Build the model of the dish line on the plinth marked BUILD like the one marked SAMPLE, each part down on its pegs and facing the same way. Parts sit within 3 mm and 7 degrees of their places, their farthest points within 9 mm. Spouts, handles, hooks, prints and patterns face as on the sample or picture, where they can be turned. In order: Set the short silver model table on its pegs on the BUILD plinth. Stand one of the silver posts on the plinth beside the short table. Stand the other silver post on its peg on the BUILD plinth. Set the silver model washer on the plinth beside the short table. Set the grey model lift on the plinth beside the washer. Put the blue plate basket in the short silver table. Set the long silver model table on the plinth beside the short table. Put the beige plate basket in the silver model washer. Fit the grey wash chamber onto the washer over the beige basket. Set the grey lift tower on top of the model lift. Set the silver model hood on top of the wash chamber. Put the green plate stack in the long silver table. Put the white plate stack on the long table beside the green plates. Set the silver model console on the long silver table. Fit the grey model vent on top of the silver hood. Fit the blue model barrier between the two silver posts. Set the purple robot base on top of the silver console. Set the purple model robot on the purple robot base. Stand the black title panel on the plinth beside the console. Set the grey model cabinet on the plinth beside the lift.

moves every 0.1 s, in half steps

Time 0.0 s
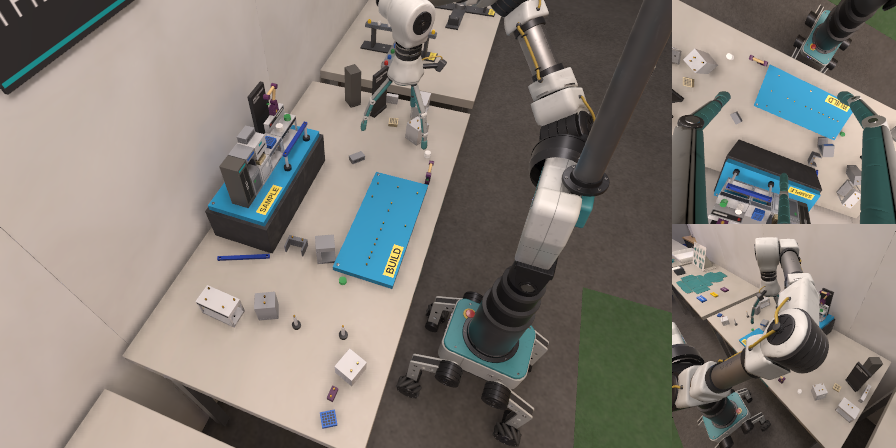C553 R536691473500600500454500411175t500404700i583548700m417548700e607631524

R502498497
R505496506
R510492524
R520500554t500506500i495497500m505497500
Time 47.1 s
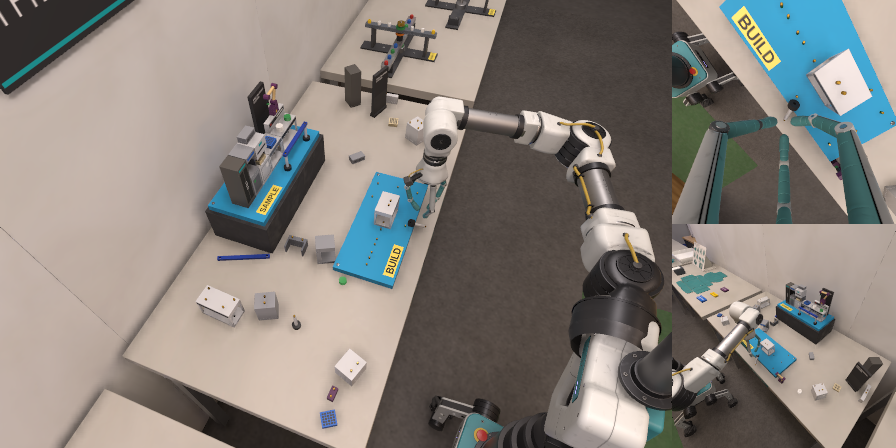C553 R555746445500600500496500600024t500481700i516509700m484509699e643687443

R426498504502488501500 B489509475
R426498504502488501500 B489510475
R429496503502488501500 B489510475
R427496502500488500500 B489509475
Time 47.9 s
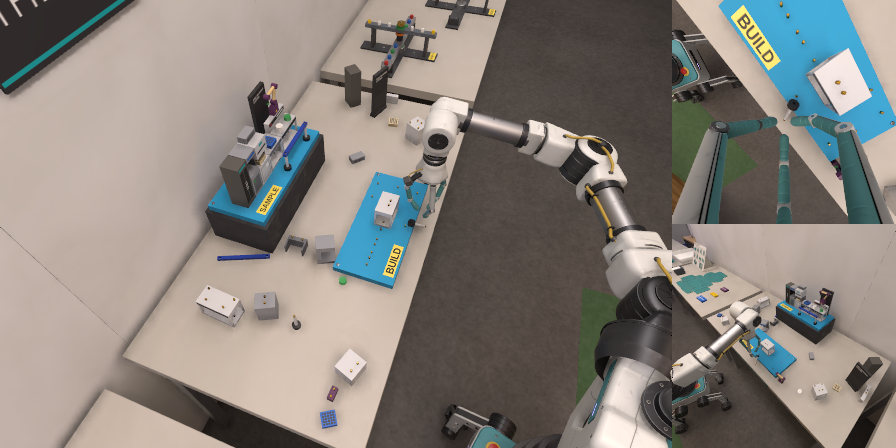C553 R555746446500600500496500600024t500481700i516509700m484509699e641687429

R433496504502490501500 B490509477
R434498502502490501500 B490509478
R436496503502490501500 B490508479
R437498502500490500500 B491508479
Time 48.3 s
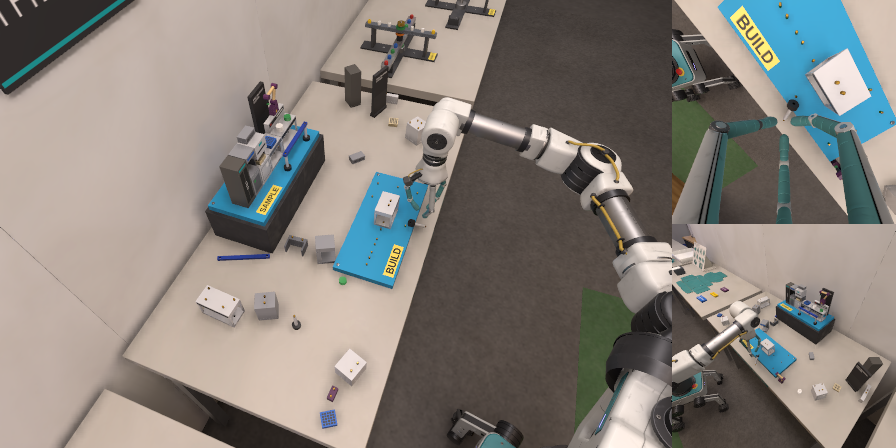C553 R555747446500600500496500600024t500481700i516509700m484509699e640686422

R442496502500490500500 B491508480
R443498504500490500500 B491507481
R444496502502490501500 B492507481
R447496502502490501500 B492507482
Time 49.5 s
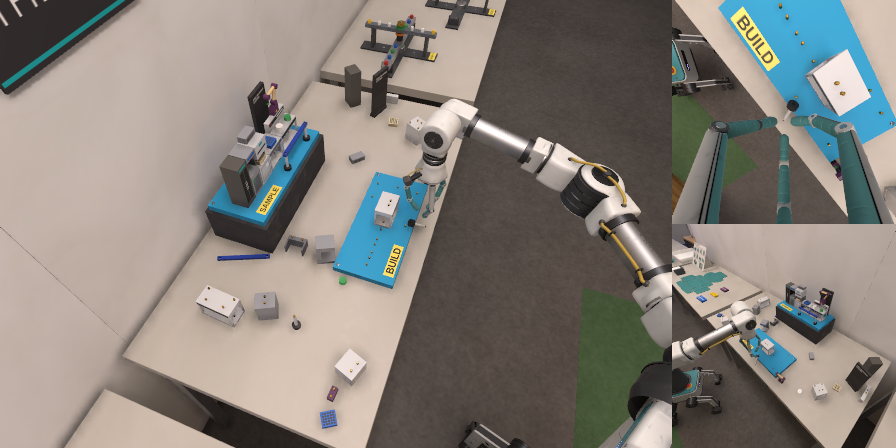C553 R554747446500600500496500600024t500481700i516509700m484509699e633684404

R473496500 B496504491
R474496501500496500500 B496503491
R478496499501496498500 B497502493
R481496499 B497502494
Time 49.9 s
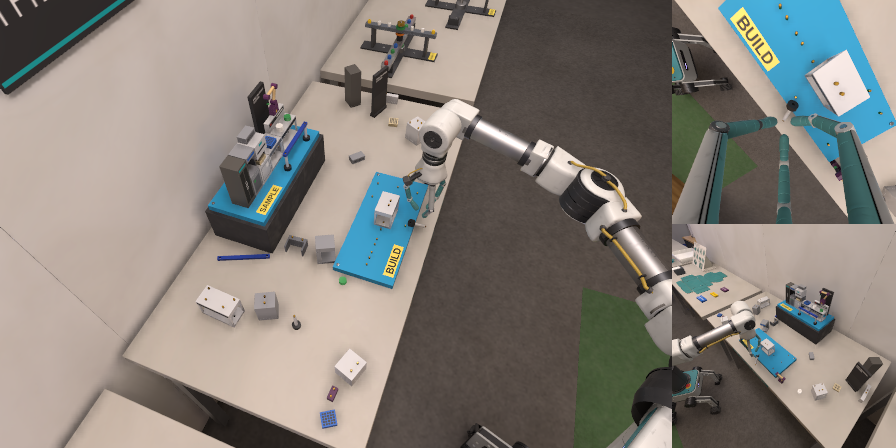C553 R554746446500600500496500600024t500481700i516509700m484509699e631684401

R486498500500498500500 B498502495
R487498498500498500500 B498502496
B499501497
R495498497
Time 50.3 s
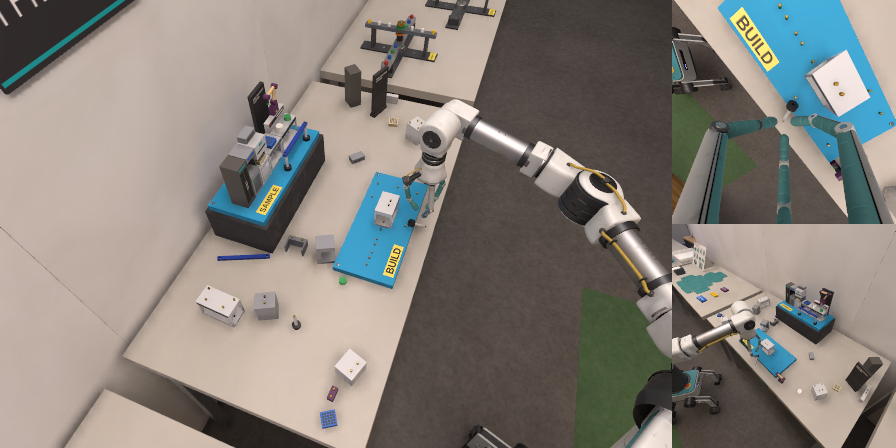C553 R554746446500600500496500600024t500481700i516509700m484509699e630683399

hold
hold
hold
R512508494508500513500
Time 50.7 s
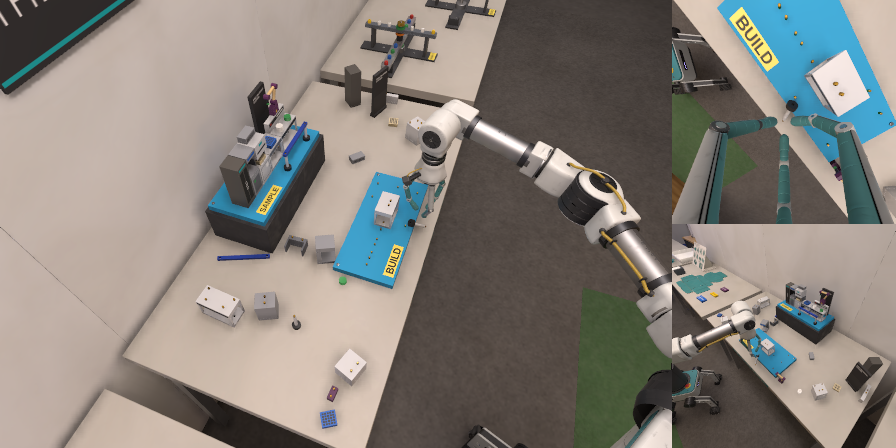C553 R554747446500600500496500600024t500481700i516509700m484509699e630683399

R526522491516500529500
R540530489526500546500
R544532487532498558500
R542532483537498566500
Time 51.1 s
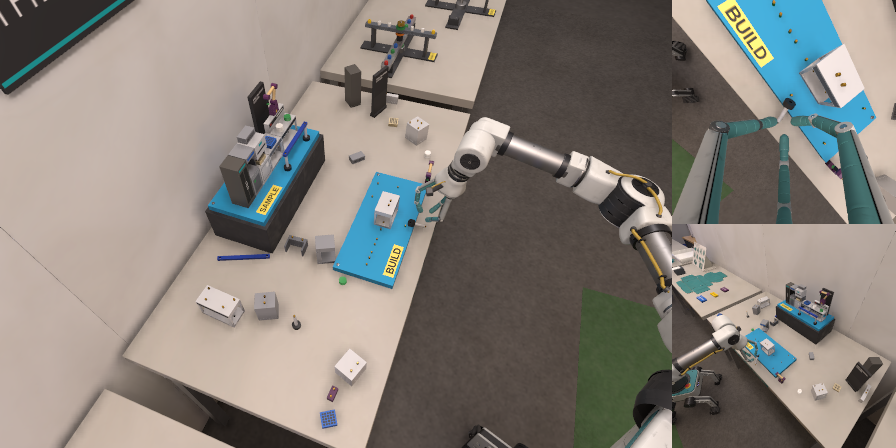C553 R558752446477596514498485599024t500481700i516509700m484509699e657691401

R538534481537498568500
R533536482537498568500
R523540485535498564500
R511542488527498549500
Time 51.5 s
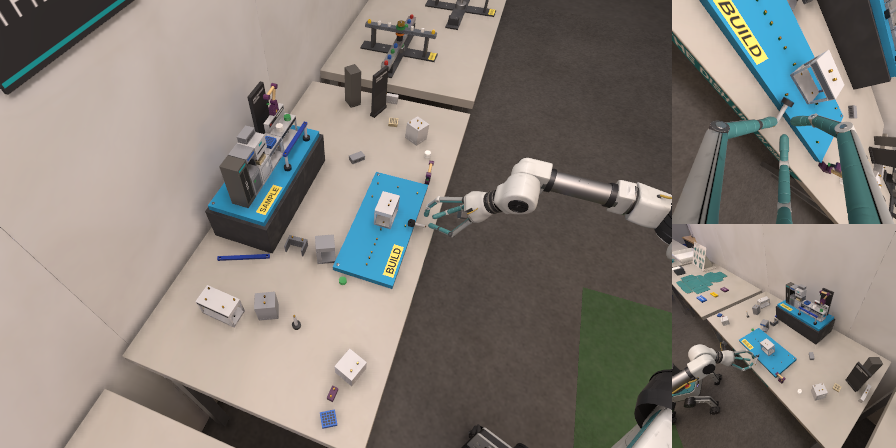C553 R562758445438570536509462592024t500481700i516509700m484509699e689700392

R499538494518498530500
R494526498
R494512498504500505500
R498500496500500503500
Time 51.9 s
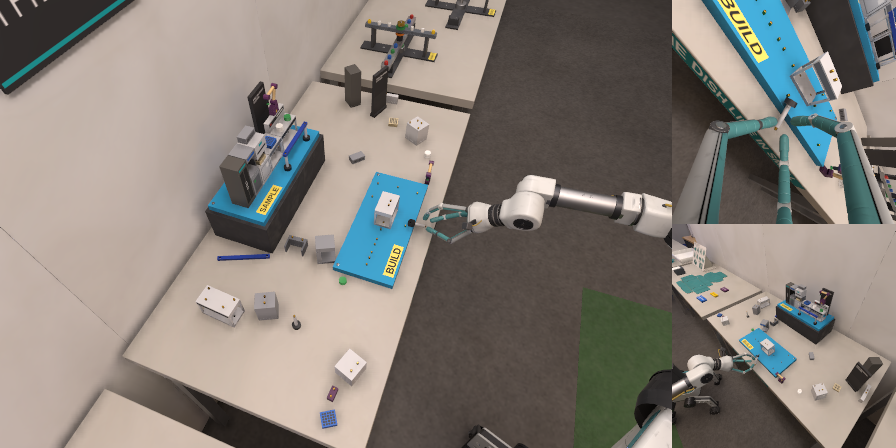C553 R561762445432562539513457590024t500481700i516509700m484509699e694704389

hold
R500498497
hold
R497500498
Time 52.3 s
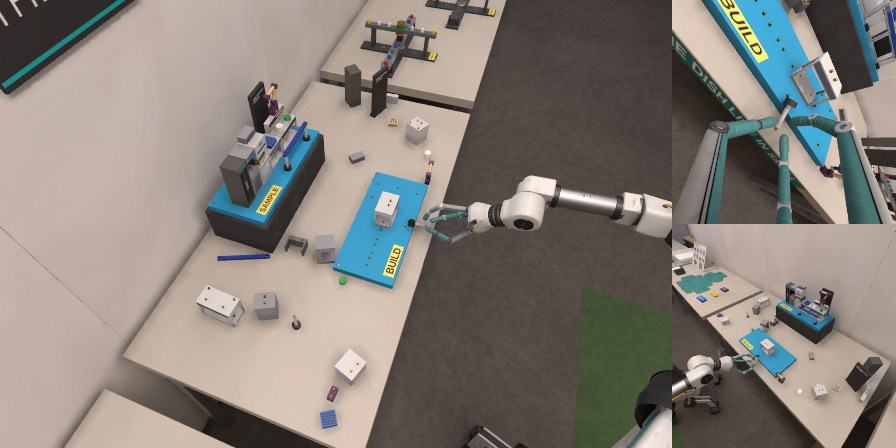C553 R561762445432562539513458590024t500481700i516509700m484509699e695704389

R489506502
R481514509
R476520510
R477520511
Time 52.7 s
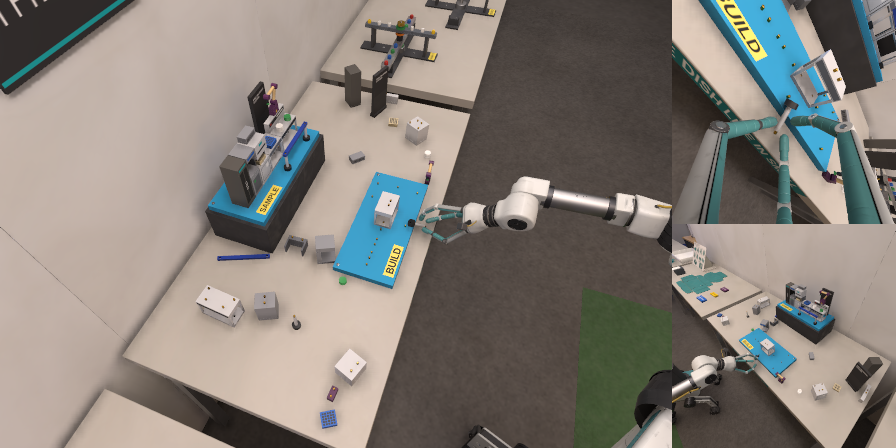C553 R558765447431562539513458590024t500481700i516509700m484509699e692705390

R480514508
R484510506
hold
R496502499
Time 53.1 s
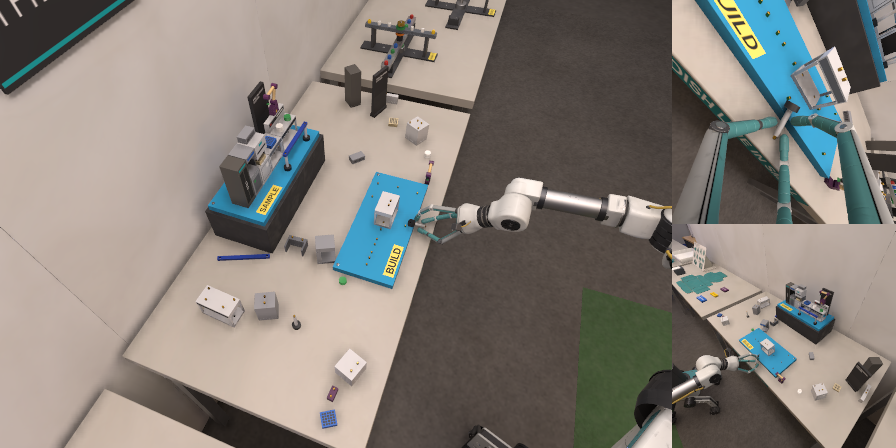C553 R556768449432562539513458590024t500481700i516509700m484509699e689707391

hold
hold
hold
Rt500505500i496498500m504497500
hold
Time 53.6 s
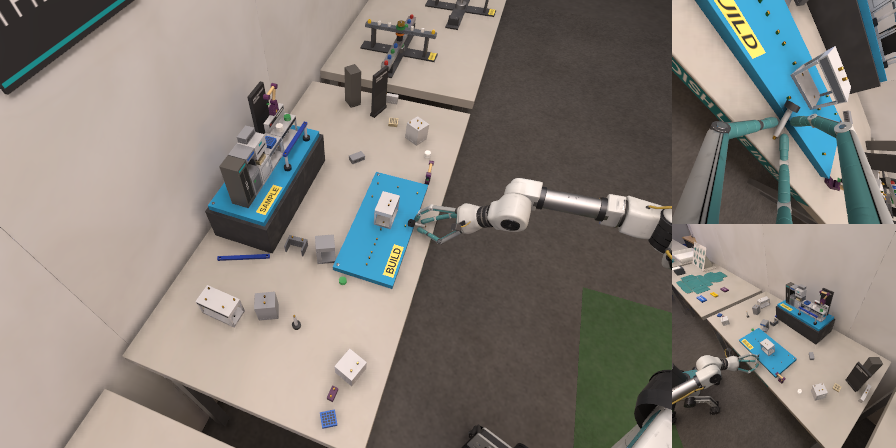C553 R556768449432562539513458590019t500484700i514508700m486508699e688707391

Rt500505500i496498500m504497500
Rt500505500i496497500m504498500
Rt500505500i496497500m504498500
Rt500501499i499499499m501499499
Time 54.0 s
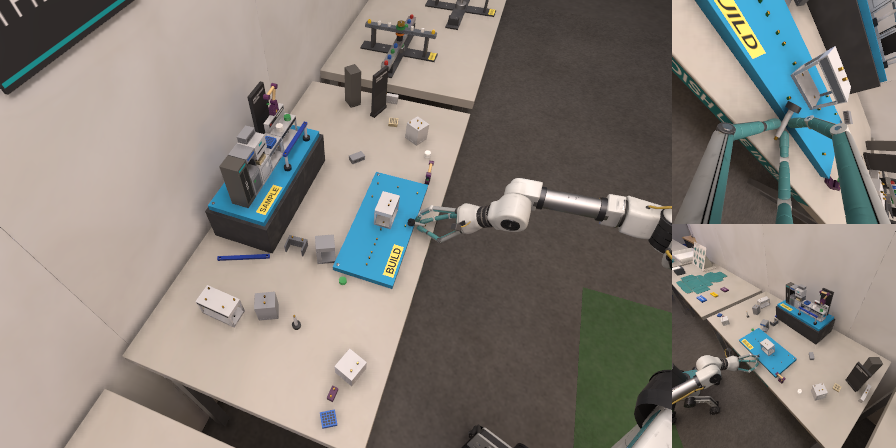C553 R556768449432562539513458590012t500488700i511507700m490507700e688707391

Rt500505497i493496497m506495497
Rt500510496i488493495m511492495
Rt500513495i486491494m514491494
Rt500513496i491491496m510492496
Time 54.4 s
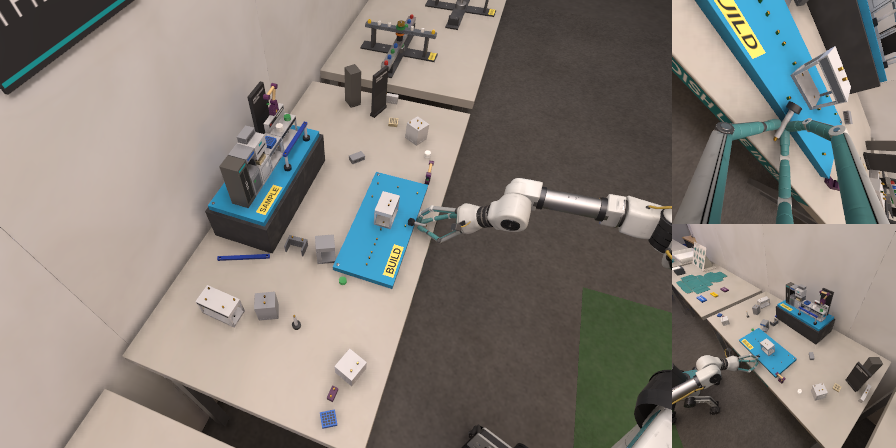C553 R556768449432562539513458590005t500489699i505506698m495505698e688707391

Rt500513496i494491497m508491496
Ri494490497
hold
hold
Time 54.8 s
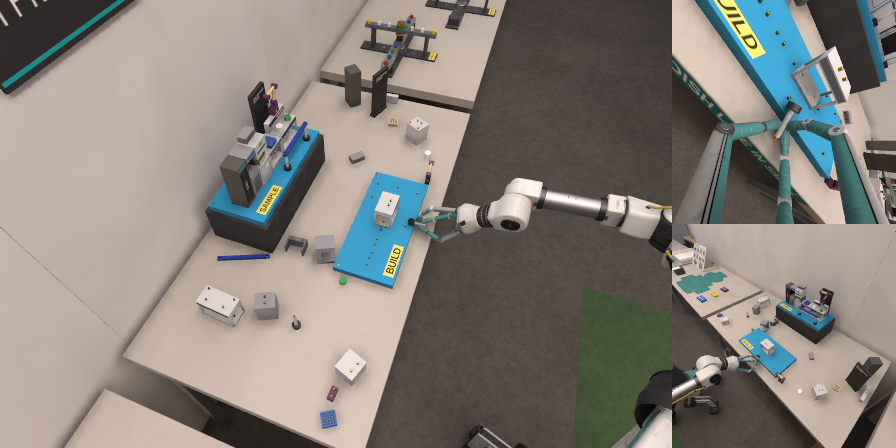C553 R556768449432562539513458590004t500489699i505506698m495505698e688707391

Ri494489496m507490496
Rt500509497i499492498m502493498
R501496496i500492498
Rm502494499
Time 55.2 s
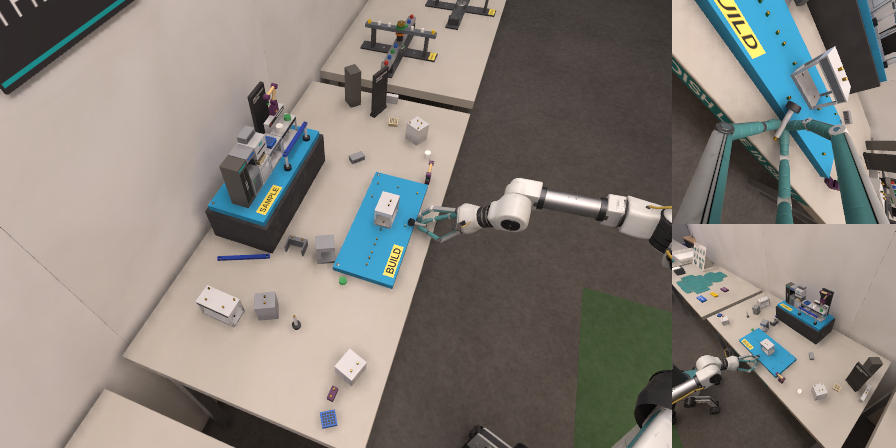C553 R556768449432562539513458590005t500488699i506505698m494504698e688707391

Rt500511496
R501498496
Ri499492499m501493498
hold
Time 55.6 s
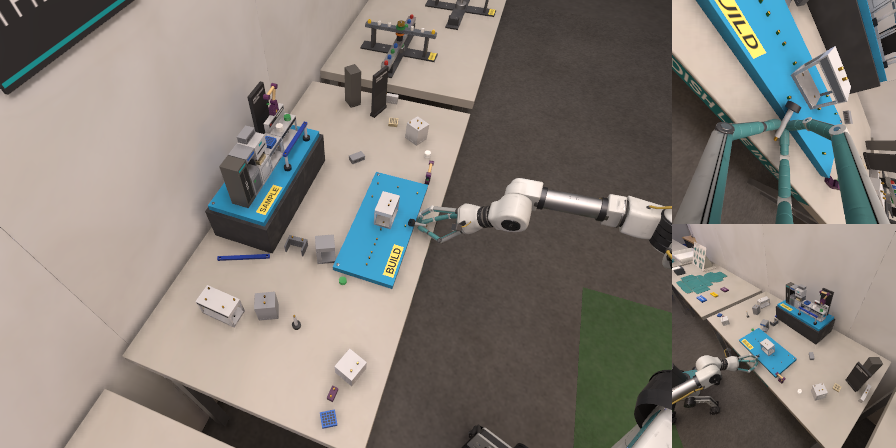C553 R556768449432562539513458590005t500489699i507505698m494504698e689707391

Rt500508497i500493499m500494498
Rt500507498i501494499m499495499
Rt500506498i502496500m498496500
Rm498497500
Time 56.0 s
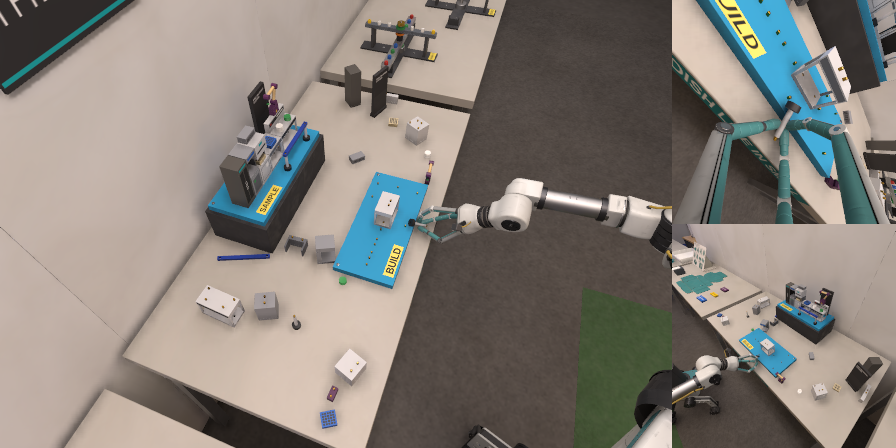C553 R556768449432562539513458590006t500488699i507505698m493504698e689707391

Rt500505498i503497500m498498500
hold
Rt500505499i502497500
hold
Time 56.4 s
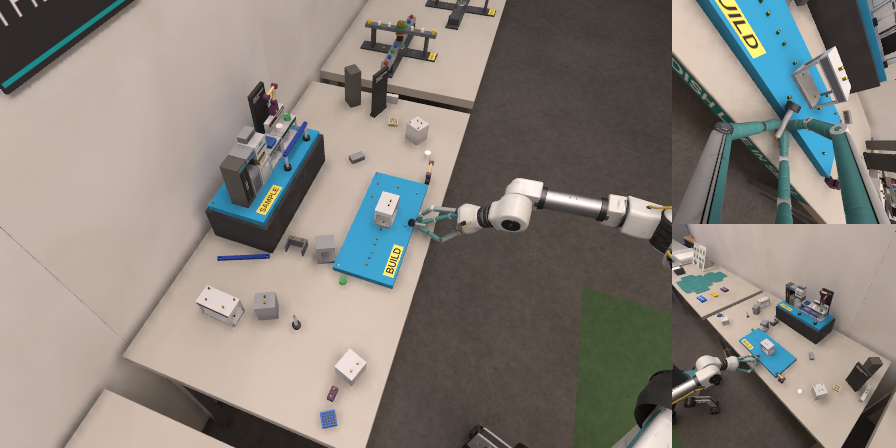C553 R556768449432562539513458590008t500488699i508506698m492505698e689707391

hold
hold
R497498498t500504499i501497500m500498500
Rt500501500i500499500m500499500
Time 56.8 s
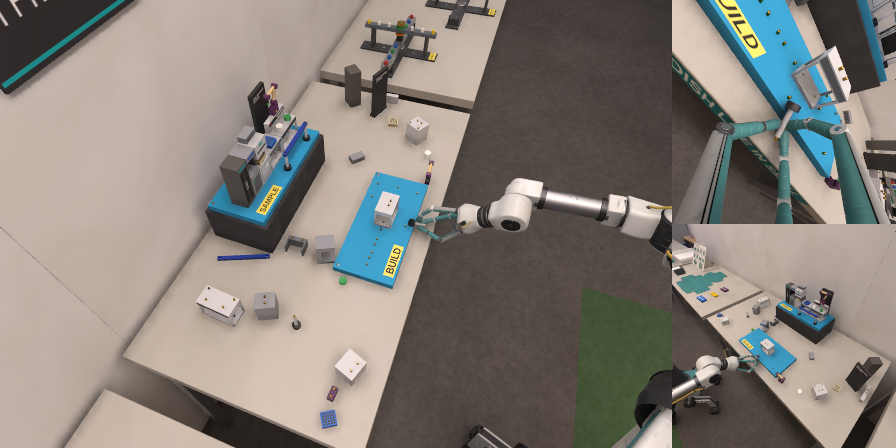C553 R556768449432562539513458590008t500488699i508506698m492505699e689707391

Rt500499500i501500500m499500500
Rt500499500i501501500m499501500
Rt500498500i502501500m498501500
Rt500498500i503501500m497502500
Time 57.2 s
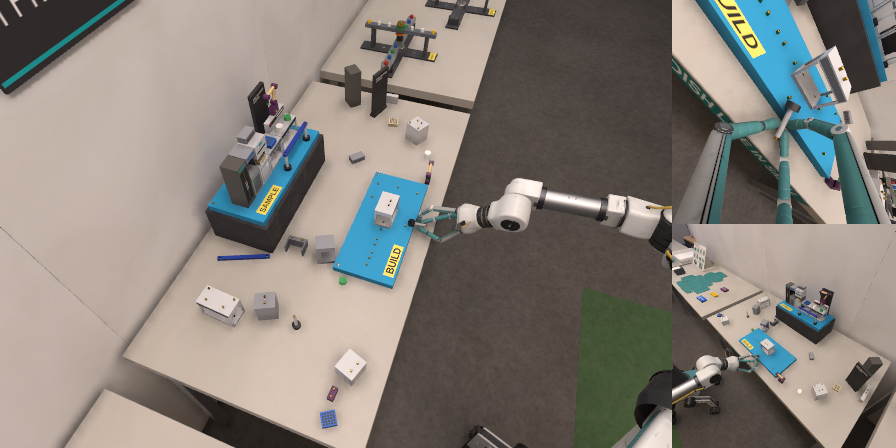C553 R556768449432562539513458590011t500486700i509507698m491506699e688707391

Rt500497500i503501500m496502500
Ri503501501
Ri503501501m497501501
Ri503501501
hold
Rm499501500
hold
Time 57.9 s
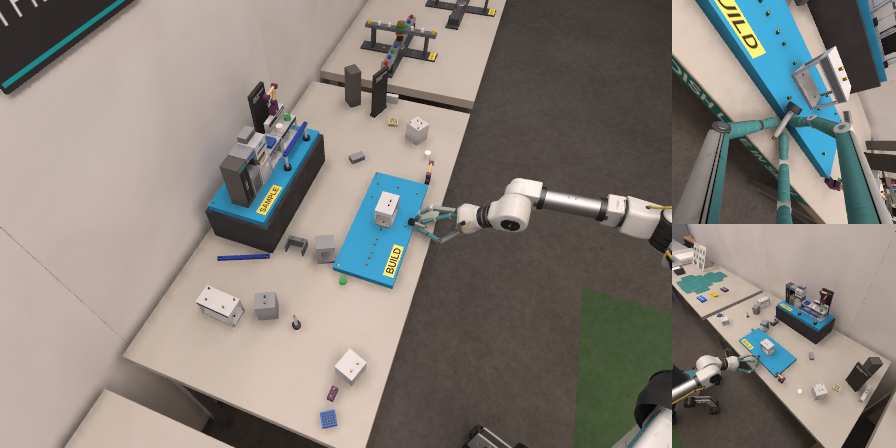C553 R556768449432562539513458590020t500483700i514509699m486508700e688707391

hold
R500496490498514496500
R500494486499528494500
R501492488499526494500
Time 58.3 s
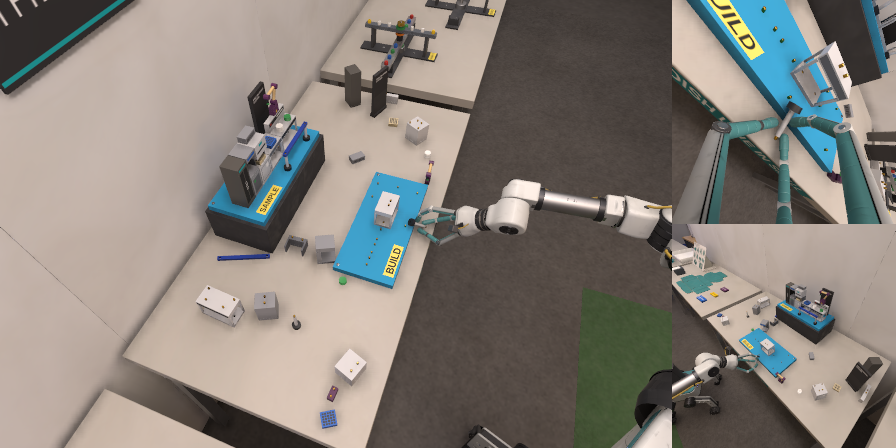C553 R556768448437563544520458589021t500483700i514509699m485509699e687707392

R501494496501516498500
hold
hold
hold
Rt500503500i498499500m502499500
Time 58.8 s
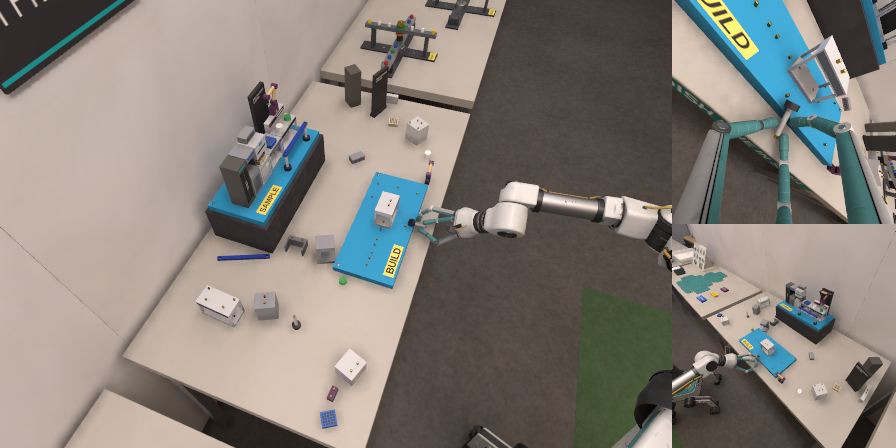C553 R557768448439563547524458587021t500483700i514509699m485509699e686707392

Rt500505500i496498500m504497500
Rt500505500i496497500
Rt500505500i496497500m504497500
Rt500501500i496497500m501500500
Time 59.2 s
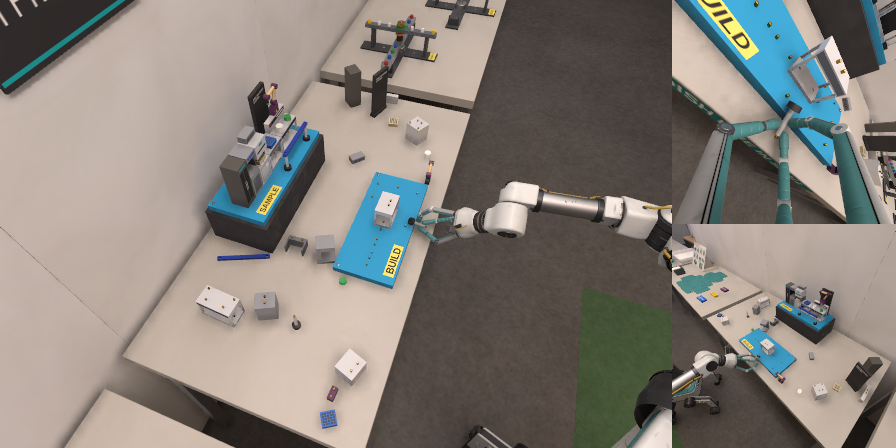C553 R557768448439564547524458587013t500487700i511507700m488507700e686707392

Ri496497500
Rt500500499i495496499
Ri495496499
Ri495496499
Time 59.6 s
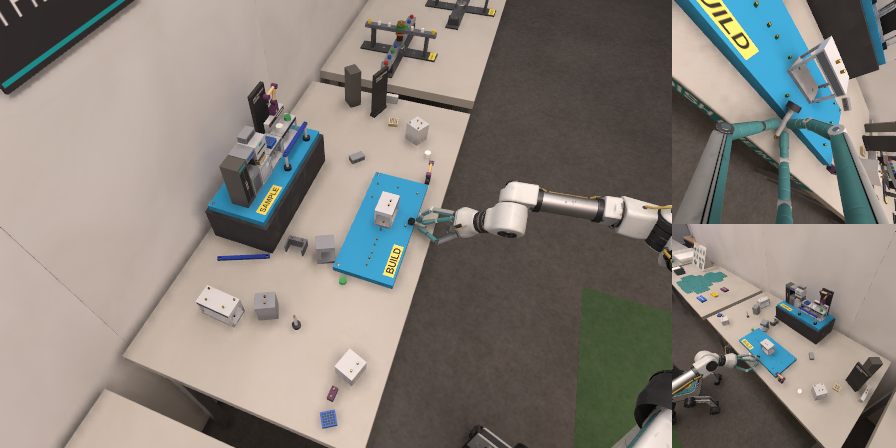C553 R557767448439563547524458587011t500487700i508506700m489507700e686707392

Rt500503499i497497499m503498499
Rt500507498i493495497m508495497
Ri494494497
Ri494494497m505496498
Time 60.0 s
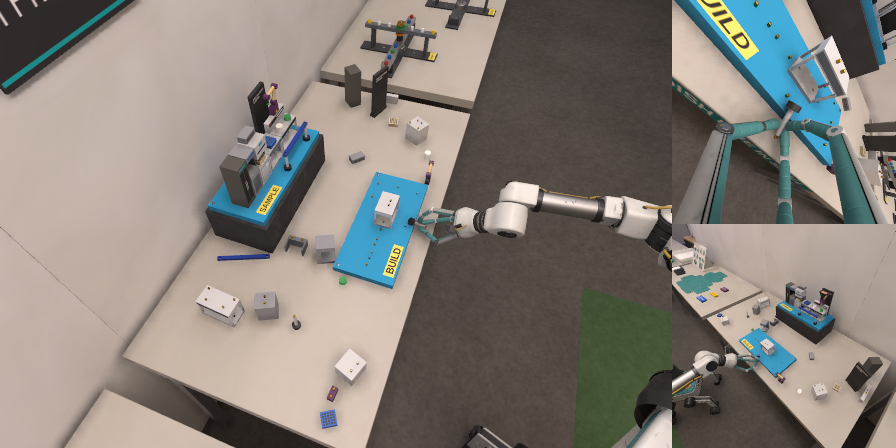C553 R557768448439563547524458587006t500488699i505505699m493506698e686707392

hold
hold
R500486497
R500476497
R500474497
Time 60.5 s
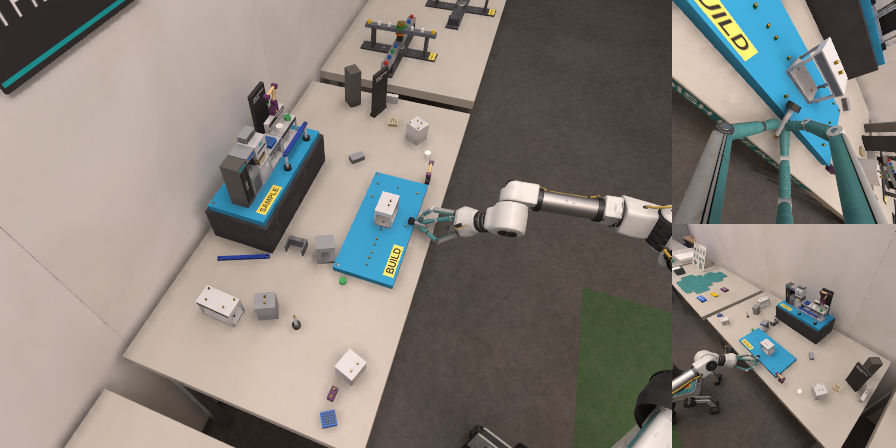C553 R557766448439563547524458587006t500488699i505505699m493505698e687707392

hold
hold
hold
R495482497496502502500
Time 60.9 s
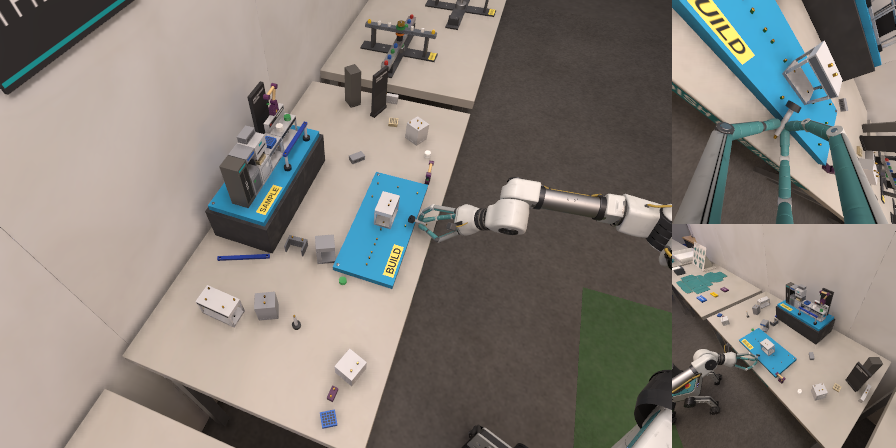C553 R557764448439564547524458588006t500488699i505505699m493505698e687706392

R492468494491506509500
R491462496474518523500
R495470497456530540500e515500493
R498476499443538548500
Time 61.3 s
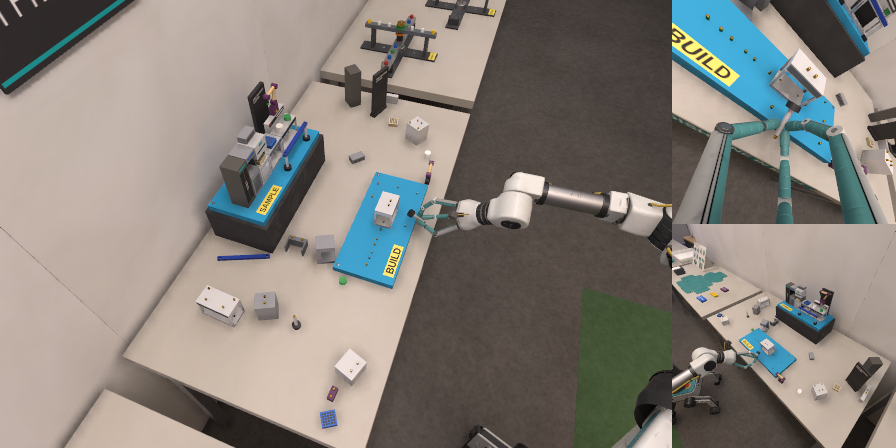C553 R555759448434562544540480589006t500488699i505505699m493505698e688706392

R500482497438540552500
R497484498437538551500
R498486499435538549500
R498486499433536548500
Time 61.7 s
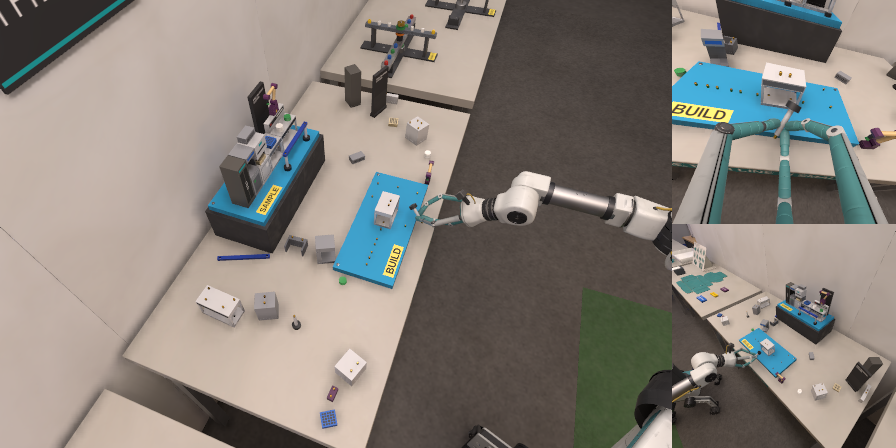C553 R554756448426556537560530575006t500488699i505505699m493505698e691708390

R498484499430534546500
R497486498430532543500
R496486499428532542500
R495488497426530541500
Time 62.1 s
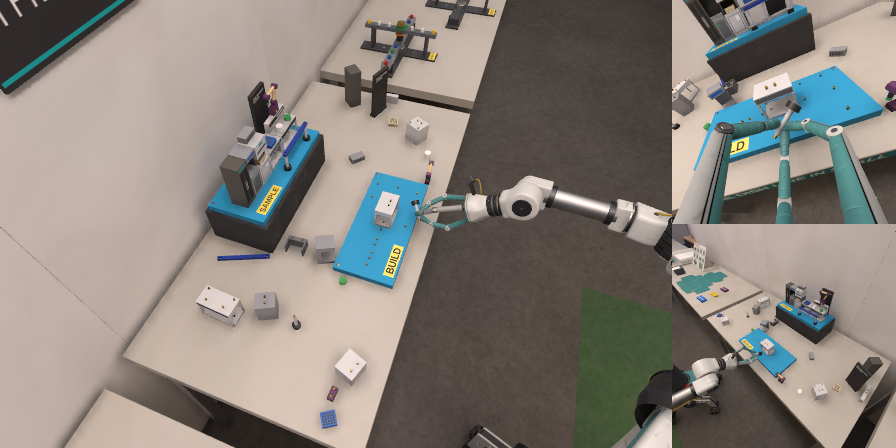C553 R553754447418550529558572539006t500488699i505505699m493505698e693712388

R494488498425528540500
R492488497424526537500
R492488497423526536500
R491488496422524533500
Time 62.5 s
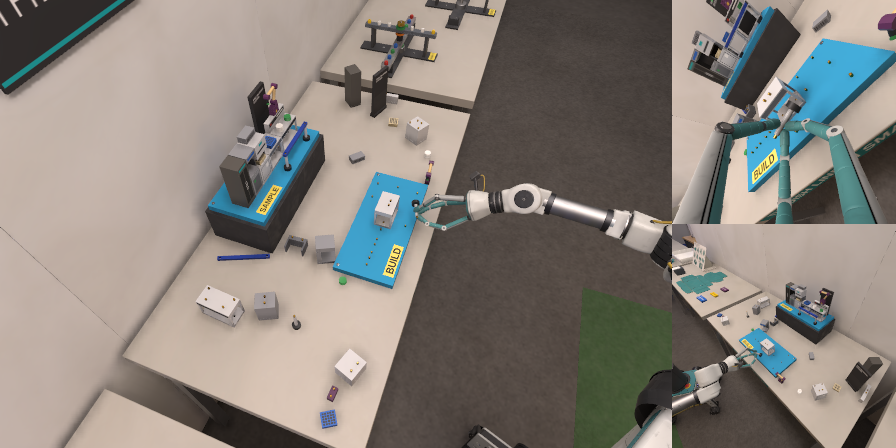C553 R552752447413543522544590496006t500488699i505505699m493505698e693717386

R491490496421524532500
R488492496419522531500
R488494496419520528500
R488494496417516527500
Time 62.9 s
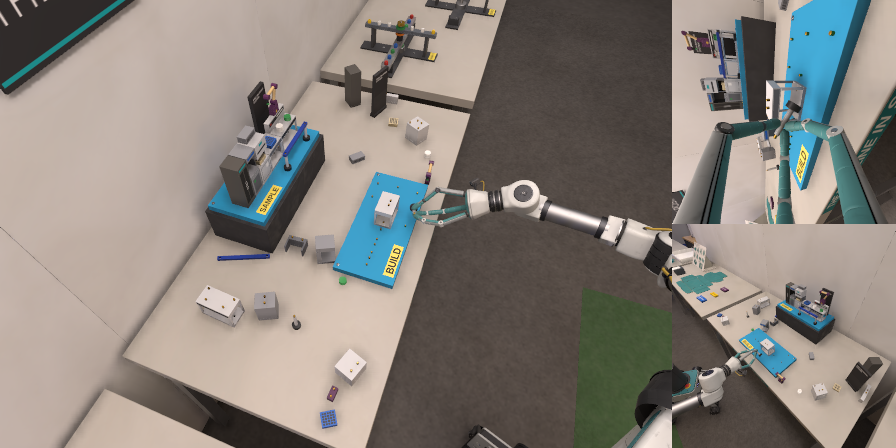C553 R550750446408535514523581446006t500488699i505505699m493505698e691723385

R488496496418516525500e481524499
R486498495416514524500
R485500497414512520500
R485502497413510519500
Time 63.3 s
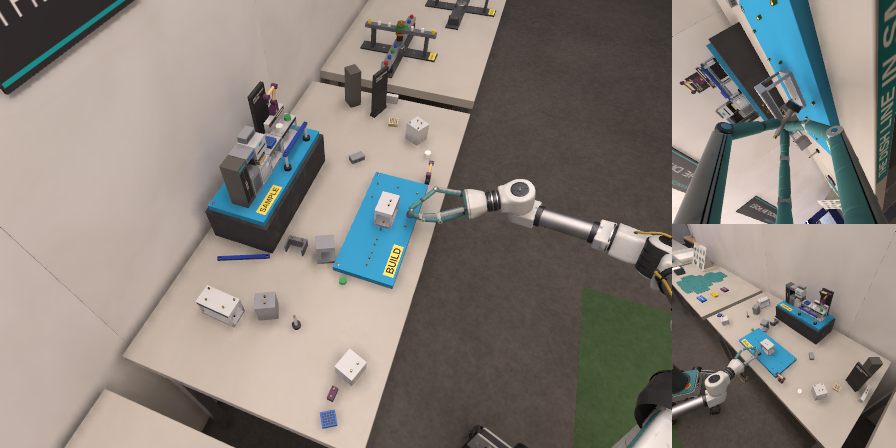C553 R547750446403526505506538408006t500488699i505505699m493505698e687726385

R484508496417508517500
R486518495437506512500
R491524496464502506500
R495518497486502502500
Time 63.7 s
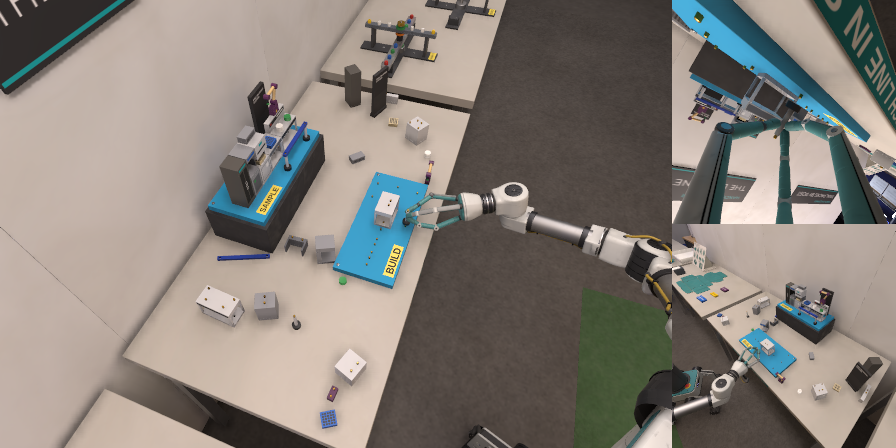C553 R545753445402520499501504400006t500488699i505505699m493505698e683730385

R498508496
R500500497500500500500t500507498i497494498m503495499
R501496498500500500500
hold
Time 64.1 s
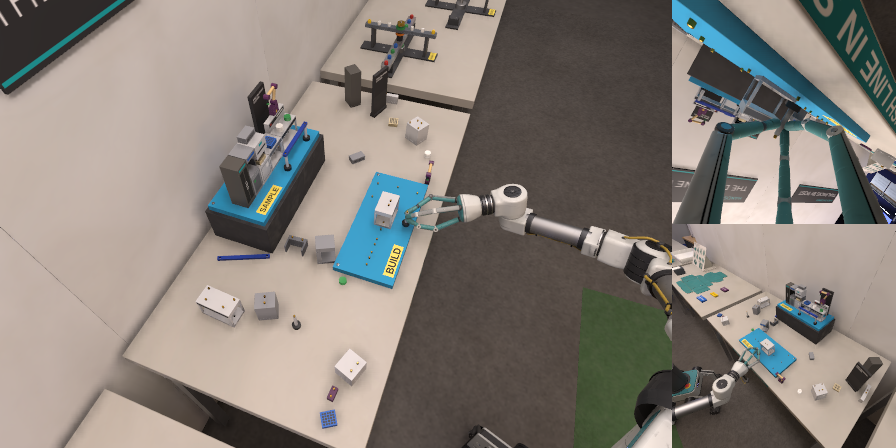C553 R545754445402519499501503400006t500487700i505505699m493505699e682731385

R500498497t500506498i495495497m504497498
hold
hold
R500502497
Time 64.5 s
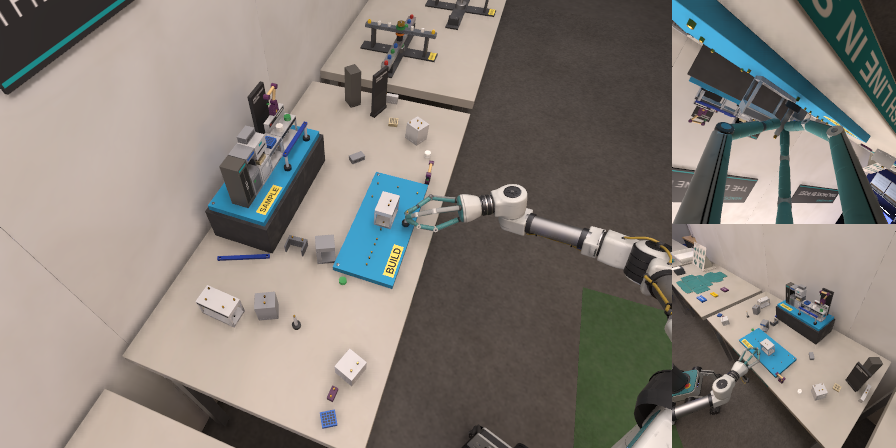C553 R545754445402520500501503400005t500487699i504505699m494505698e682731385

R498506496
R498508496
R500510497
R500510497
